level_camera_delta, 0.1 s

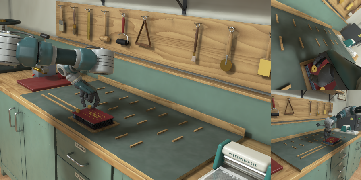R -199 541 1368, 2 100 -1, 100 -2 -8, 30, tips 16 25 124, 23 70 125, 6 69 125, -10 43 58, -22 40 52. Base. Camera 612, 2 31 95, 100 -6 0

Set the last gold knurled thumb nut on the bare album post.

R501500498500452501502t499499500i500500500m500501500r500498504l501499504 B500500500
